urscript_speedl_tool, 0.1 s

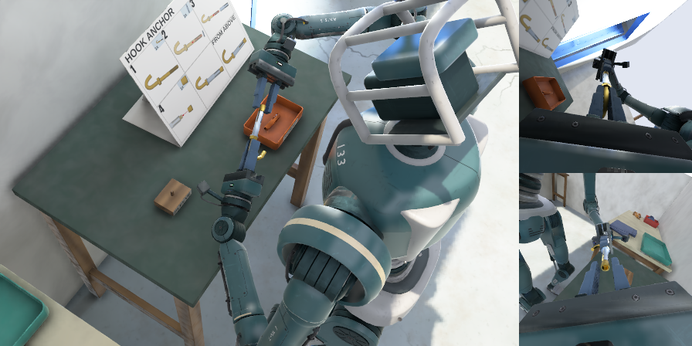R 66 1024 809, -23 29 -93, -83 -56 4, 23. L 44 1054 714, 24 -28 93, 46 -81 -36, 9. Base. Camera 2043, 5 85 52, 100 -6 0

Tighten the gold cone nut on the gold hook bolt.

speedl(in_tool([-0.005, -0.001, -0.001, 0.05, -0.01, -1.79]), a=5) # right
rq_move(255) # right
speedl(in_tool([-0.002, -0.003, -0.003, 0.01, -0.01, -1.75]), a=5) # left
rq_move(254) # left
set_base([0.000, 0.000, 0.00])
